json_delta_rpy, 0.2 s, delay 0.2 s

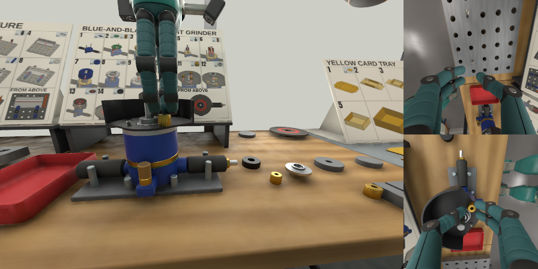R 406 20 136, -6 0 -100, -100 -4 6, 15, tips 0 -17 145, 12 15 146, -12 16 147. L 372 452 195, 0 0 -100, 98 -17 0, 19, tips 0 19 145, 12 -18 146, -12 -18 147. Base. Head -6 16. Camera 190 -10 149, 96 -10 -27, -11 -99 0

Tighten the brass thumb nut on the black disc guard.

{"right": {"position": {"x": 0.2, "y": 0.0, "z": -8.4}}}
